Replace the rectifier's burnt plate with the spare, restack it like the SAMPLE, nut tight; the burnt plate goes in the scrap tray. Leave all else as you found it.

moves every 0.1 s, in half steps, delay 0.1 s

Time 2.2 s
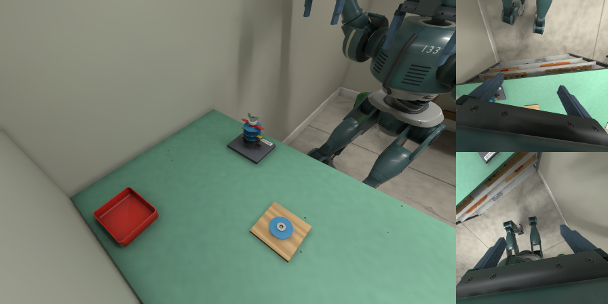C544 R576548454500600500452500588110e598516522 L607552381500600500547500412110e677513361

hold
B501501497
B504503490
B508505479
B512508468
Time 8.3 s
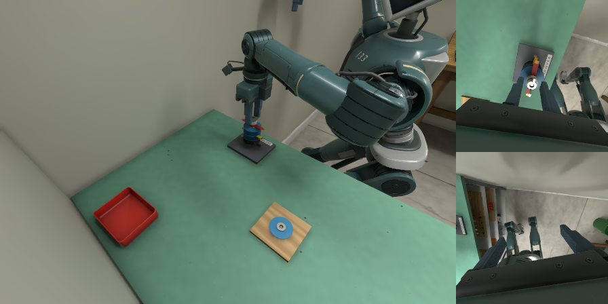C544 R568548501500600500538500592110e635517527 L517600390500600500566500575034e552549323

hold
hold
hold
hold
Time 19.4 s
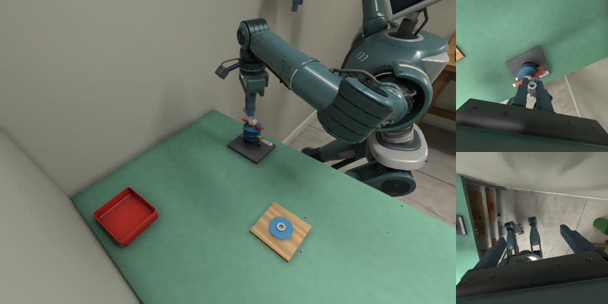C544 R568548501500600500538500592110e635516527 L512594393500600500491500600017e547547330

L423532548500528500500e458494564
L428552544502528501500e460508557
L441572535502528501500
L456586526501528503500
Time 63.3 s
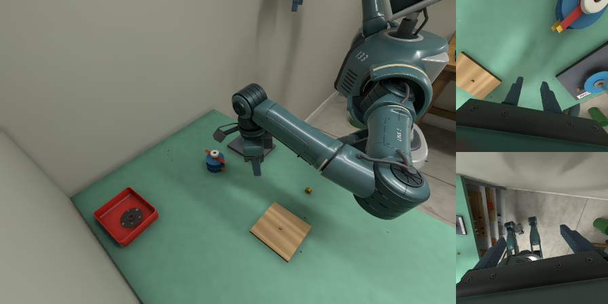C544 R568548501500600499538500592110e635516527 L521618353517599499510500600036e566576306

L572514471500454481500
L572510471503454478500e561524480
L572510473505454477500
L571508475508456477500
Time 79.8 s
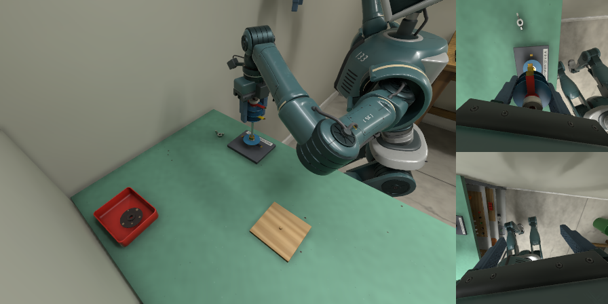C544 R568548501500600500538500592110e635517527 L517598390500600500586500551057e544569324

L500510500
L500510500
L500512500
L500508500
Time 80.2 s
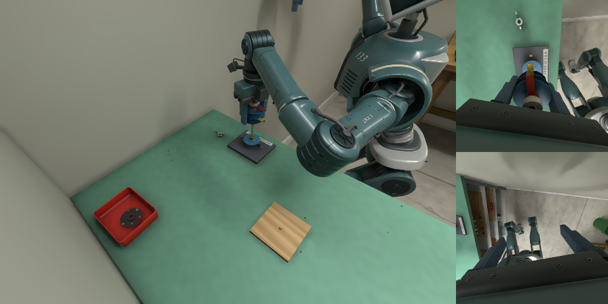C544 R568548501500600500538500592110e635517527 L517601390500600500586500551057e544569324

hold
hold
L500526500
L500552500
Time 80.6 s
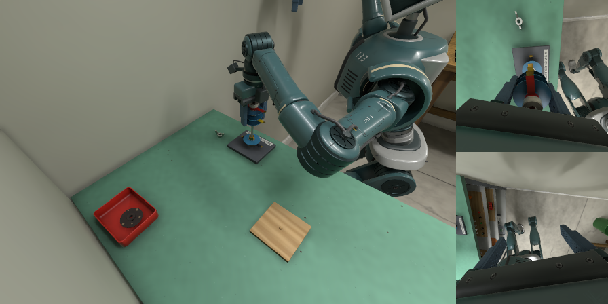C544 R568548501500600500538500592110e635517527 L517604390500600500586500551057e545570323

L500566500
L499562502
L500544500
L499522502
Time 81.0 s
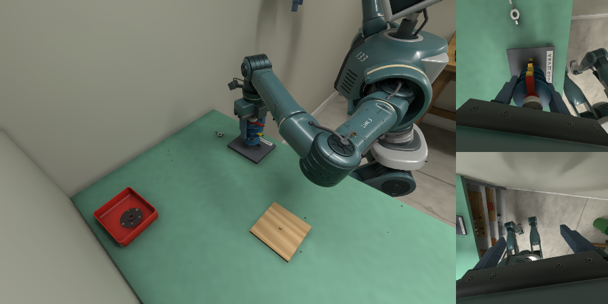C544 R568548501500600500538500592110e635517527 L518616390501600500586499551057e546574322

L500508500
hold
hold
L500500500
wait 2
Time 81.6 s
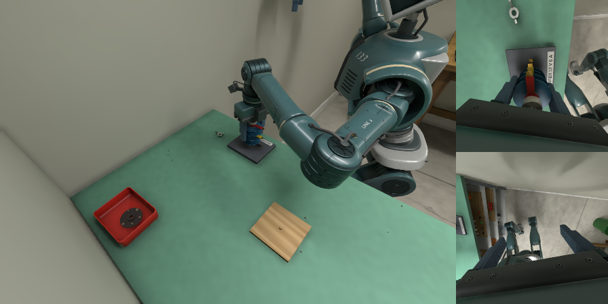C544 R568548501500600500538500592110e635517527 L518617390500600500586500551057e546575321

hold
L500500500500500500519
hold
hold
hold
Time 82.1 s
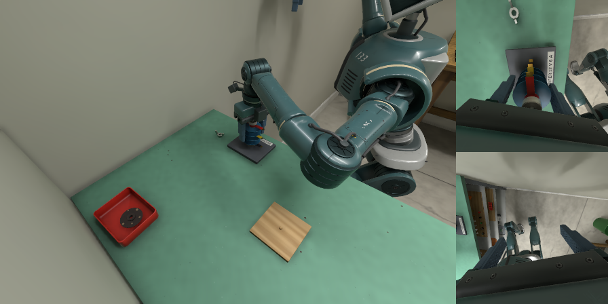C544 R568548501500600500538500592110e635517527 L518617390500600500586500551071e546575321

L500496500
L500486500
L500470500
L500448500
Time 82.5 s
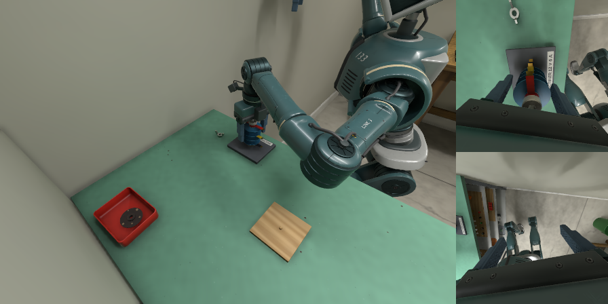C544 R568548501500600500538500592110e635517527 L518615390500600500586500551076e546574322

L500434500
L502428501
L489434510500500500460
L455452528500496500460e472472539
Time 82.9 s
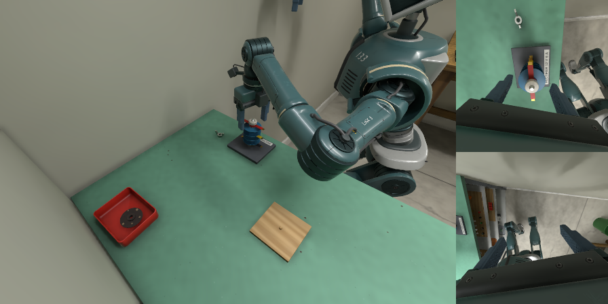C544 R568548501500600500538500592110e635517527 L518602390500600500586500551076e544571324

L425476544500492500460e464468555
L413506553500490500467e462480561
L416534552500492500500e464496562
L424562546499492502500
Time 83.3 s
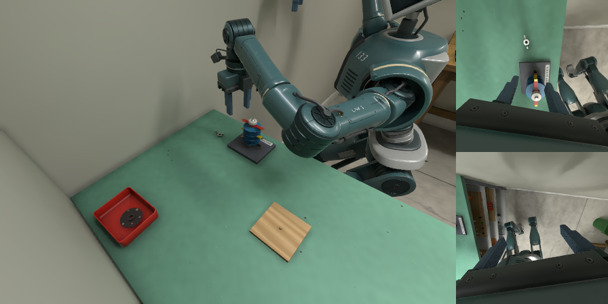C544 R568548501500600500538500592110e635516527 L504596398500600500583499555049e537565335

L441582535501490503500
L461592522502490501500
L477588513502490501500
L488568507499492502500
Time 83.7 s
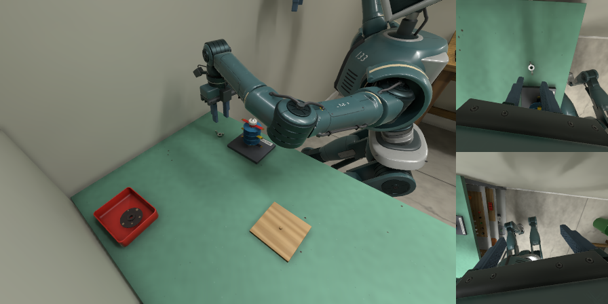C544 R568548501500600500538500592110e635516527 L490615405500600500579500562034e531571344

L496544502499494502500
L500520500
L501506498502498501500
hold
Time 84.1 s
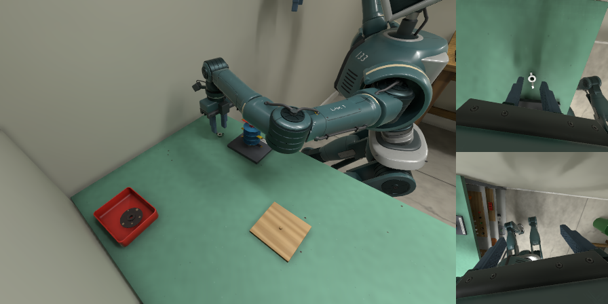C544 R568548501500600500538500592110e635516527 L489623406500600500577501564034e531574344

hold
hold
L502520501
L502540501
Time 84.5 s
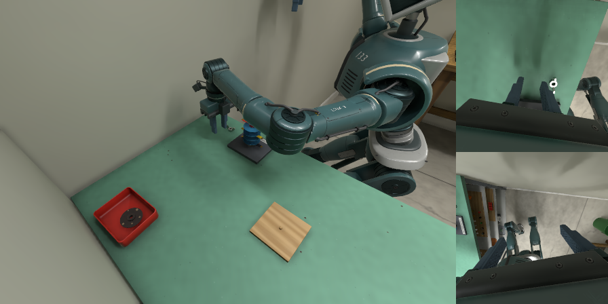C544 R568548501500600500538500592110e635516527 L489623406499600500576500565034e531574343

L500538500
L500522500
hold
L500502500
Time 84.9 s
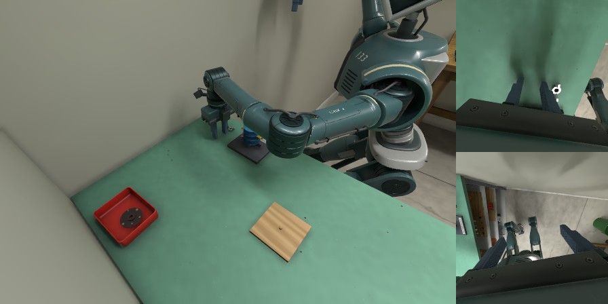C544 R568548501500600500538500592110e635516527 L490630406499600500576500565034e531577343

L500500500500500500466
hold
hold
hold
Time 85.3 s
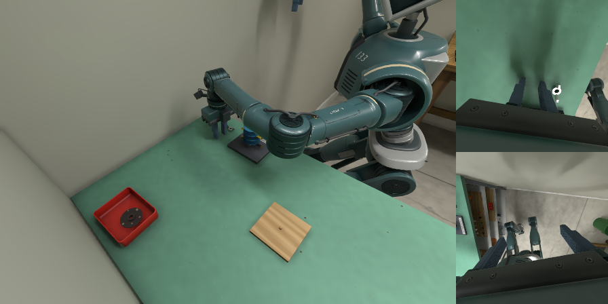C544 R568548501500600500538500592110e635516527 L490630406499600500576500565023e531577343

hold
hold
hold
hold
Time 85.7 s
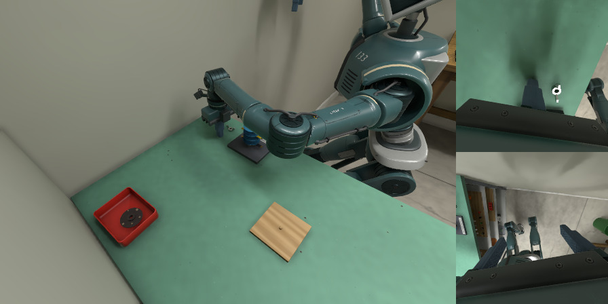C544 R568548501500600500538500592110e635516527 L490630406499600500576500565000e531577343

L500482500500500500534
L505466503500498500500
L529464521500488500500
L553474540498478499500
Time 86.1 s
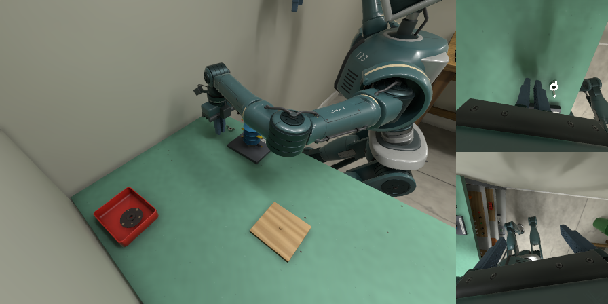C544 R568548501500600500538500592110e635516527 L491625407499600500575500566014e531575343

L550488537498474499500
L532500524501476498500e497492508
L515504510501484498500
hold
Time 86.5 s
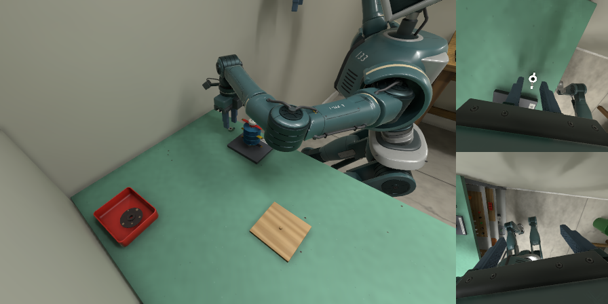C544 R568548501500600500538500592110e635516527 L500623414500600500561500579034e530573346

hold
hold
L499520502
L499538502
L500536500
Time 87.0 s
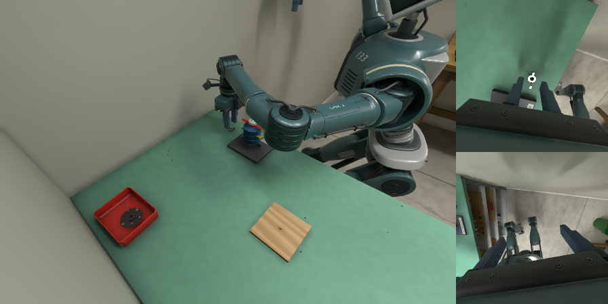C544 R568548501500600500538500592110e635516527 L500626414500600500561500579034e530575346

L500520500
hold
L500502500
L500500500500500500466
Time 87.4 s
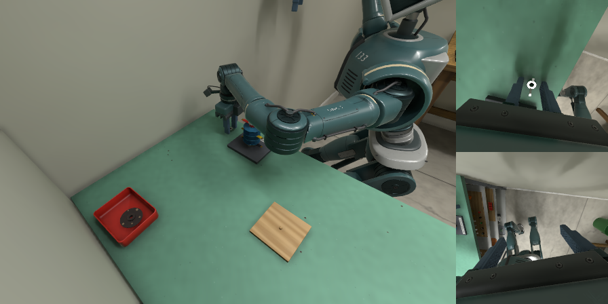C544 R568548501500600500538500592110e635516527 L500630414500600500561500579034e530576346

hold
hold
hold
hold
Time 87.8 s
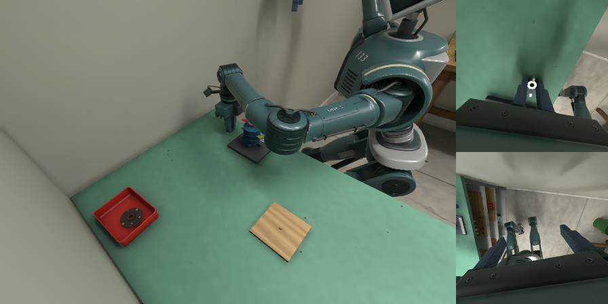C544 R568548501500600500538500592110e635516527 L500630414500600500561500579017e530576346

hold
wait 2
L500486500
L500470500
L501446498
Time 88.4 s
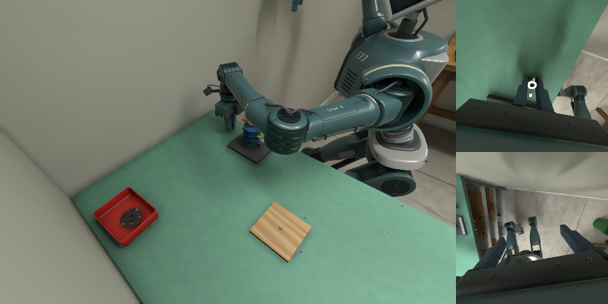C544 R568548501500600500538500592110e635516527 L500628414500600500561500579017e530576346

L505426496
L509410489
L513404480
L523410465
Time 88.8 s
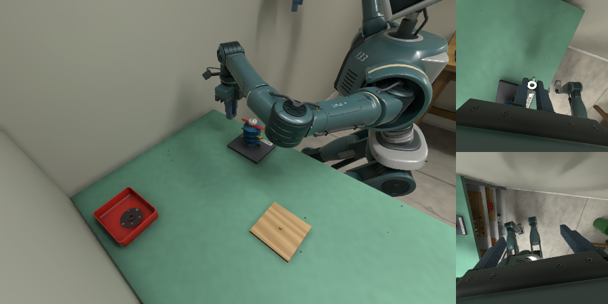C544 R568548501500600500538500592110e635516527 L502608412500600500561500579017e531568345

L532420451
L542440439e533472445
L550458428e544474433
L550482428500500500500
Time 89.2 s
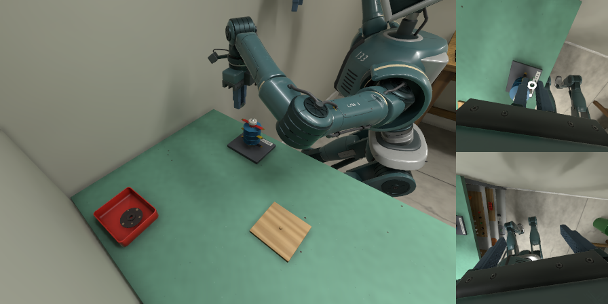C544 R568548501500600499538500592110e635517527 L511594399500600500561500579017e539562333

L543500438
L527512458
L513516480
L503512495
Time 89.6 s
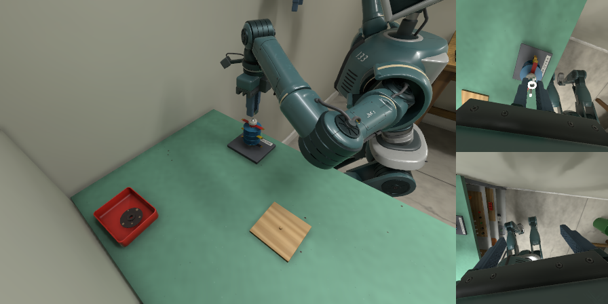C544 R568548501500600499538500592110e635517527 L517596390500600500561500579017e545565324

L500506500
L500502500
hold
hold
L501504498
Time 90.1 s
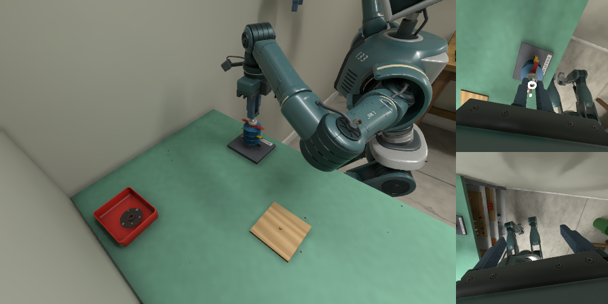C544 R568548501500600500538500592110e635517527 L517597390500600500561500579017e545566324

L501508498
L501512498
L500512500
L498510499
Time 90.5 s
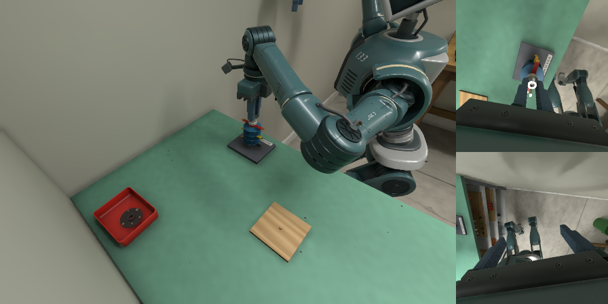C544 R568548501500600500538500592110e635517527 L518599389500600500561500579017e545566323

L498508499
L500500500
hold
hold
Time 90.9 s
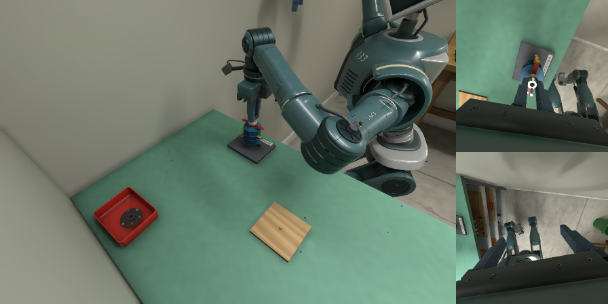C544 R568548501500600500538500592110e635517527 L518599389500600500561500579017e546567323

hold
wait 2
L498500499499546502500
L498500499499592502500
L500500500499610502500
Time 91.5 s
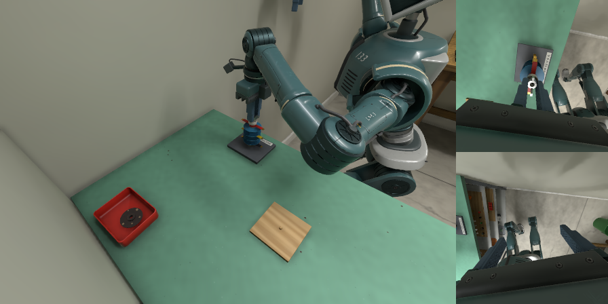C544 R568548501500600500538500592110e635517527 L518599389500600500578500562017e545567323

L500500500497610501500
L500500500497612501500e499500502
L500498500498604499500
L502496501500564500500
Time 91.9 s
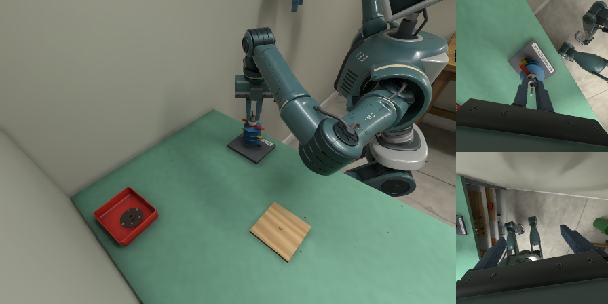C544 R568548501500600500538500592110e635517527 L517599389500600500599500485017e545568324

L502496501500524500500
hold
hold
L500500500
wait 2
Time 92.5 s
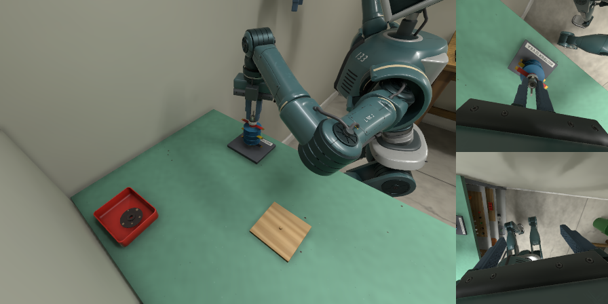C544 R568548501500600500538500592110e635517527 L517599389500600500594500466017e545568324

hold
L502500501500500500523
hold
L500500500
hold
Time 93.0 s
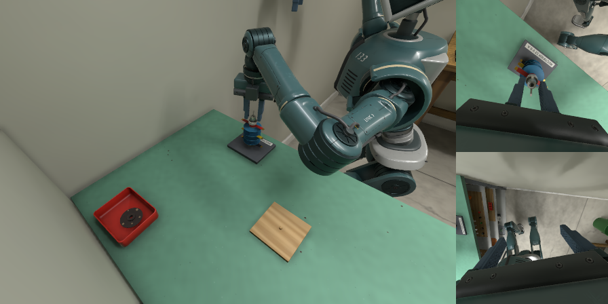C544 R568548501500600500538500592110e635517527 L517599389500600500594500466033e545568324

L500500500
L507500512500492500500
L519500526500482500500
L530502527500476500500
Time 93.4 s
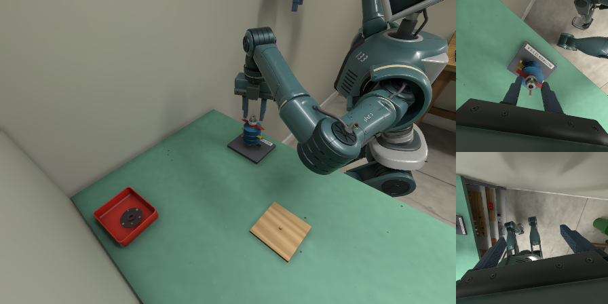C544 R568548501500600500538500592110e635517527 L518599391500600500596500471040e544568324

L539502521500476500500
L543500504502476501500
L539500487503476499500
L527500463501476498500
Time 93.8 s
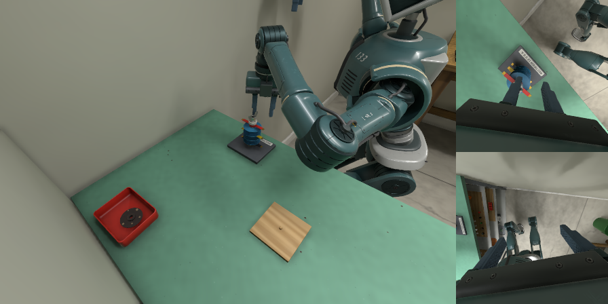C544 R568548501500600499538500592110e635517527 L527599394499600500599501489040e544567325

L508500443500476500500
L486500448500476500500
L469500468498476499500
L459502493498476499500
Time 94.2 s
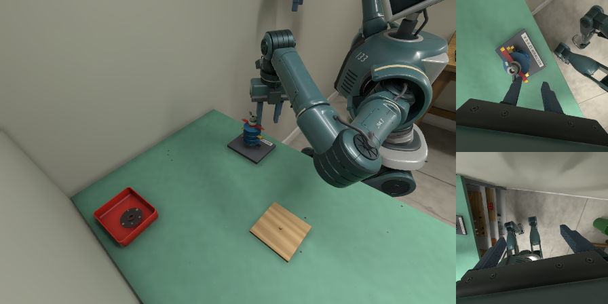C544 R568548501500600500538500592110e635517527 L527599384499600501600501507039e551570318

L456502512500476500500
L461500537500476500500
L474500562500476500500e458482549
L496500564501476503500e466480545
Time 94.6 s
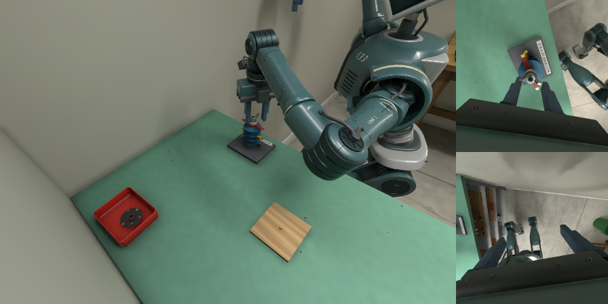C544 R568548501500600500538500592110e635517527 L519599389500600500597500525039e547569322

L519500551501476503500e480482530
L535500527502476501500e492494512
L541500510501476498500e502498497
L541500484501476498500
